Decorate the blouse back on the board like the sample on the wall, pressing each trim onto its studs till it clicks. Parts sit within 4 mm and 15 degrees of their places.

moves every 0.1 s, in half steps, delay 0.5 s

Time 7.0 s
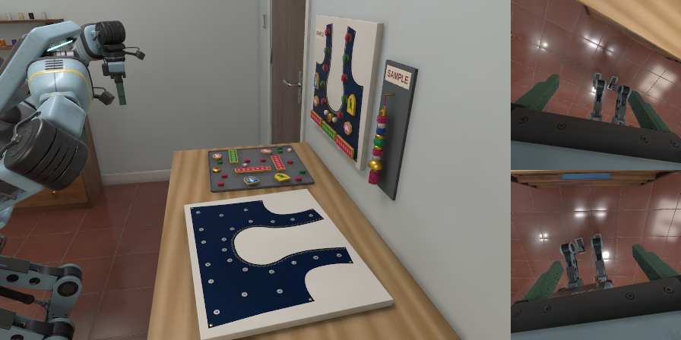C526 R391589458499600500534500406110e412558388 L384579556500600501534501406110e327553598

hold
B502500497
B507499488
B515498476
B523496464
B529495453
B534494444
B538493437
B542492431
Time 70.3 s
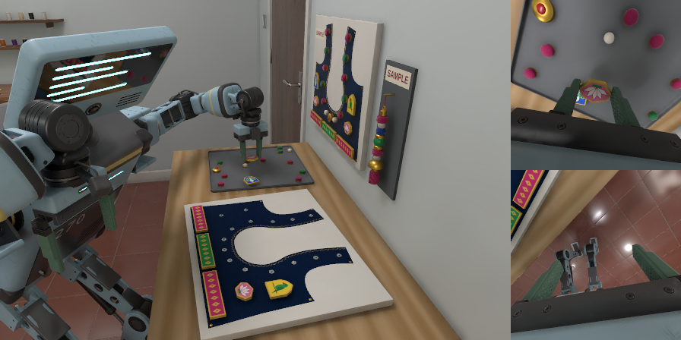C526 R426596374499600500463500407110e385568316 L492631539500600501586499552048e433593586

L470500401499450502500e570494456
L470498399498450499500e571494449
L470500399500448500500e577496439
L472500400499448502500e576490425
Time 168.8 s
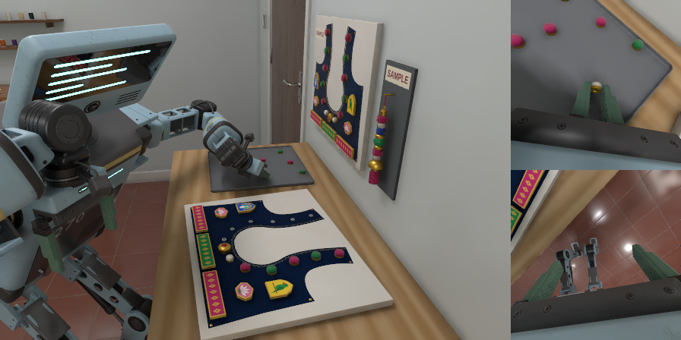C526 R426596374499600500463500407110e385567315 L506644537553564555572500431017e449599578

hold
hold
L502500501
L502496501496500505500
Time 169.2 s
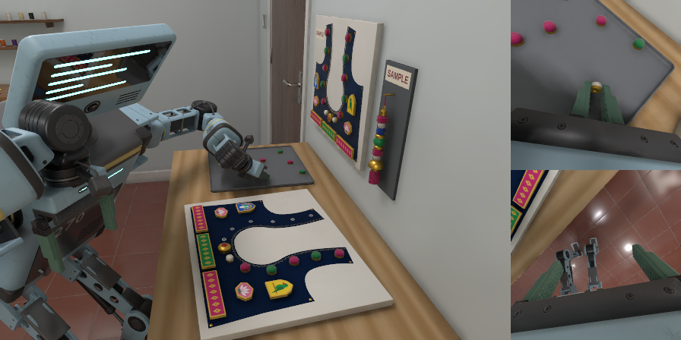C526 R426596374499600500463500407110e385567315 L506645537553564556573500431018e450599578

L500492500490500509500
L499490502486500514500
L501490503482500518500
L502492501476500522500
L502492501473500523500
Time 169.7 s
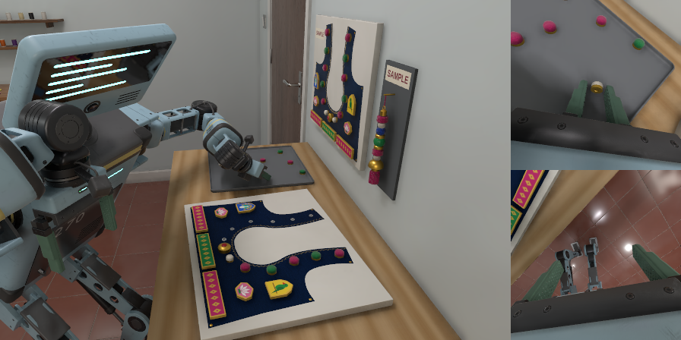C526 R426596374499600500463500407110e385567315 L506645537553565555572500431028e449599578

L501492503472500525500
L502494501472500525500
L502494501472500525500
L502496501472500525500
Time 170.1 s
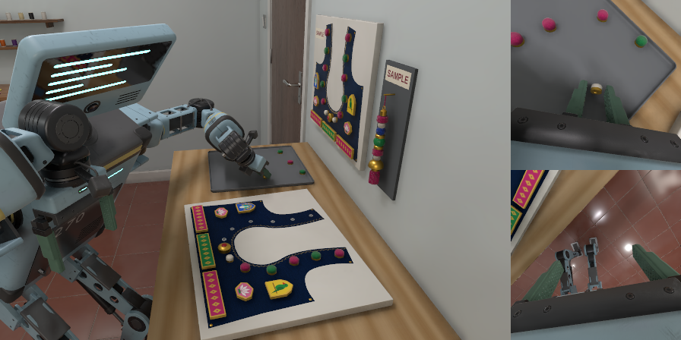C526 R426596374499600500463500407110e385567315 L506643537546575549572500431028e447597580

L502496501473500523500
L501496503473500523500
L501496503472500525500
L501496503472500525500
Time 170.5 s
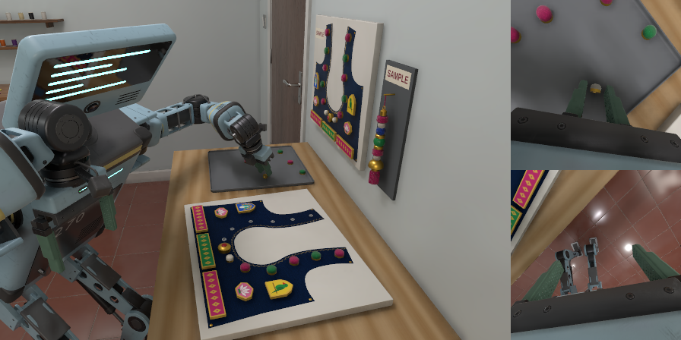C526 R426596374499600500463500407110e385567315 L507641537530590531572500431028e444594582

L502498501472500525500
L502498501475500524500
L502498501475500524500
L501500503472500525500
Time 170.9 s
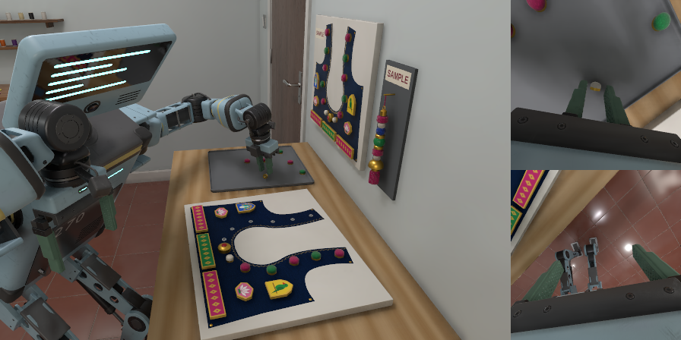C526 R426596374499600500463500407110e385567315 L507640538511599512572500431028e443593582

L501500503472500525500
L502500501475500524500e522502488
L502500501475500524500
L501498503473500523500
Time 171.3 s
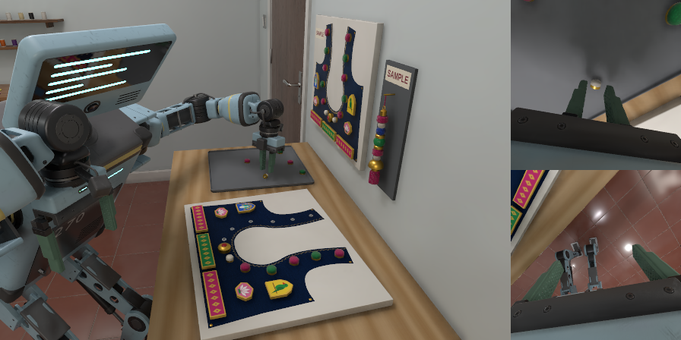C526 R426596374499600500463500407110e385567315 L508640538492599491572500431028e445594581

L501502503473500523500
L502500501476500522500
L500500500482500518500
L500500500488500512500
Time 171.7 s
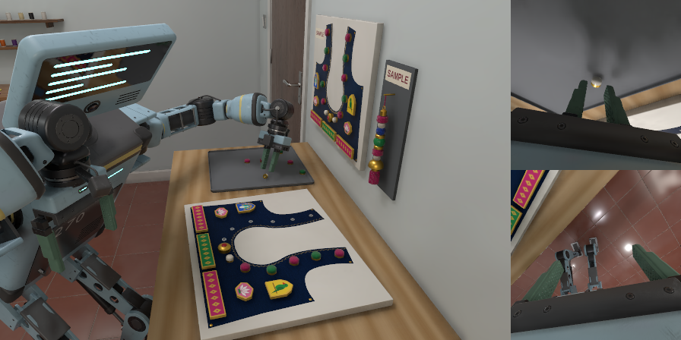C526 R426596374499600500463500407110e385567315 L508639539470590469573500431028e451596577

L500500500493500506500
hold
hold
hold
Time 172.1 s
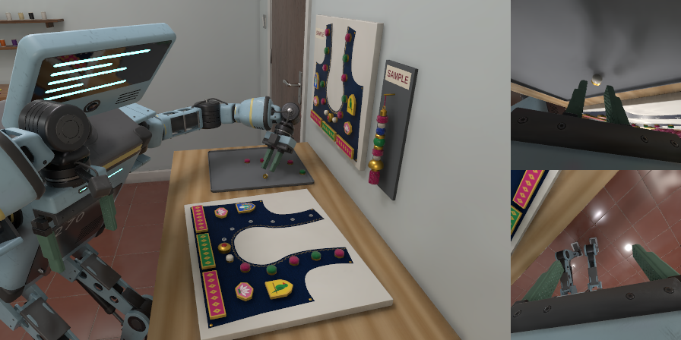C526 R426596374499600500463500407110e385567315 L508639539457578454573499431028e455598574

L497510497
L494520493
L494522493
L494518493
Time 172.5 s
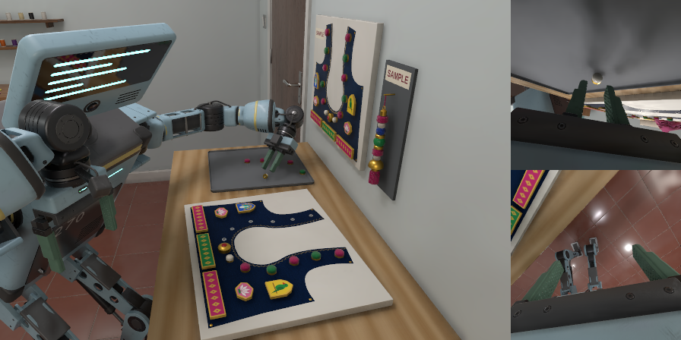C526 R426596374499600500463500407110e385567315 L508640539453572449573499431028e457599572

L497514497
L498508499
L498504499
hold
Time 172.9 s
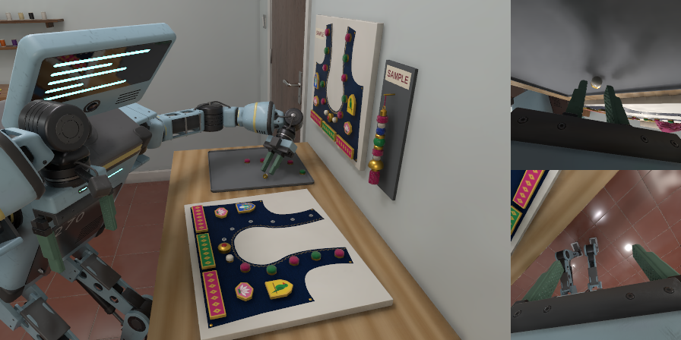C526 R426596374499600500463500407110e385567315 L507643538453572449573500431028e456600573

hold
L502500501502502501485
hold
L501500498500500500500
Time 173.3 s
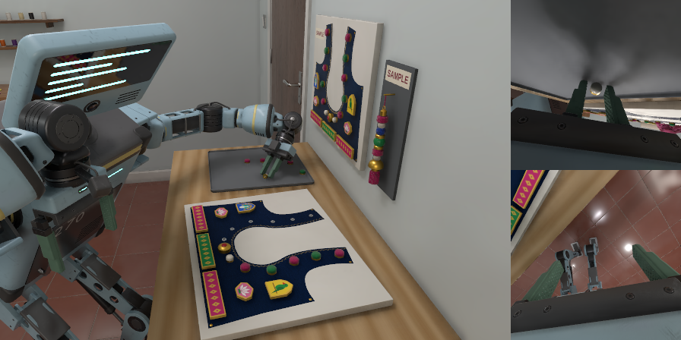C526 R426596374499600500463500407110e385567315 L507645537453572449573499431028e456600573

hold
hold
L500496500504500495500
L500492500511500489500
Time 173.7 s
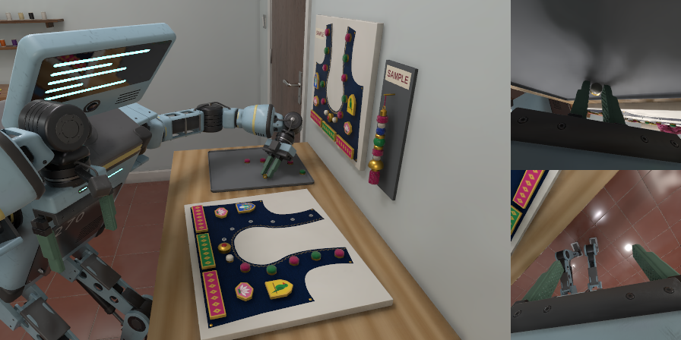C526 R426596374499600500463500407110e385567315 L507645537452572450572500431017e456600573

L500488500518500483500
L500490500524500479500
L500494500525500476500
L500498500526500474500
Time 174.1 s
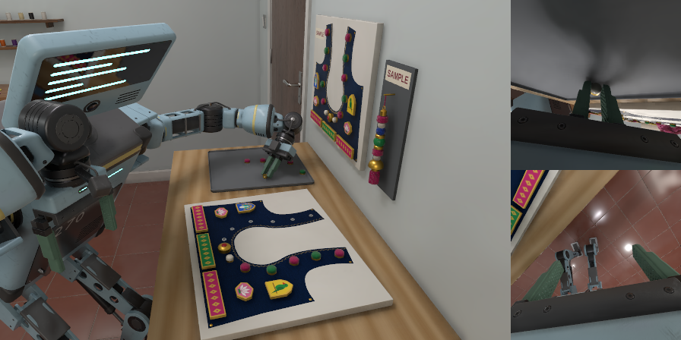C526 R426596374499600500463500407110e385567315 L507645537453573451572500431017e456600573

L500500500528500475500
L500500500527498477500
L500500500525498476500
L500500500525500476500
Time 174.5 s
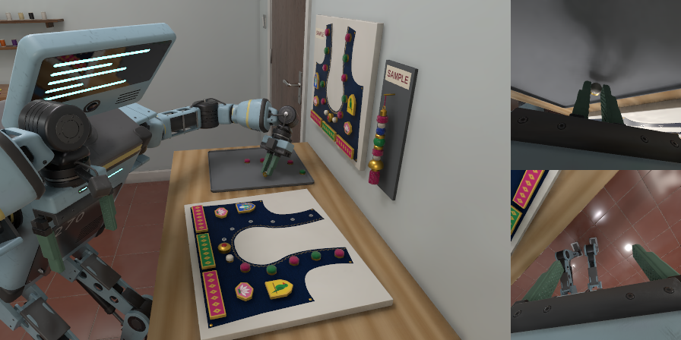C526 R426596374499600500463500407110e385567315 L507643537463585462572500431017e452598576

L499500502528500475500
L502500501528500475500
L500500500527500477500
L500500500525500476500
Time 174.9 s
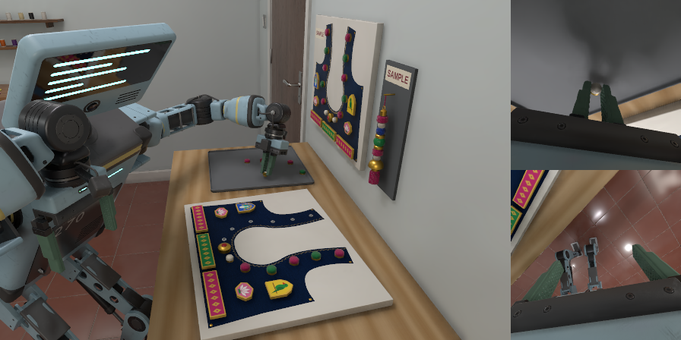C526 R426596374499600500463500407110e385567315 L507643537484597483573500431017e446595580

L500500500525500476500
L500500500527500477500
L500500500527500477500
L500502500528500475500
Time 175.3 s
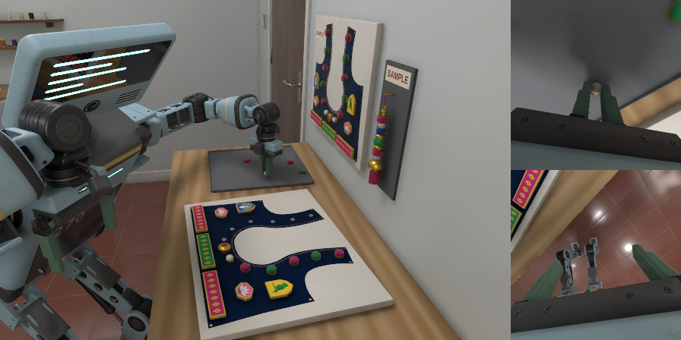C526 R426596374499600500463500407110e385567315 L507643537503600504573500431017e443594582

L499504502527500477500
L500506500527500477500
L500508500524500479500
L500510500518500483500
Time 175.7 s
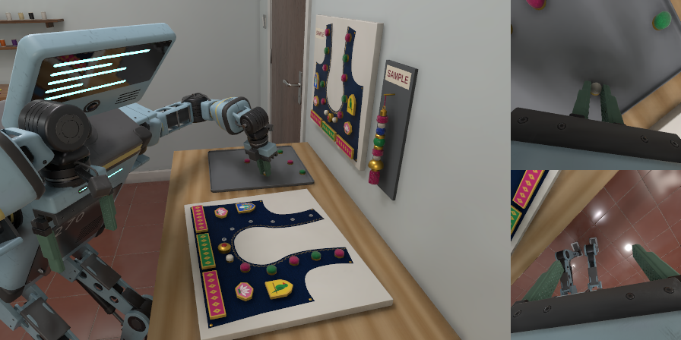C526 R426596374499600500463500407110e385567315 L507643537522595523573500431017e443594582

L500510500510500491500
L500506500506500496500
hold
L500504500500500500511
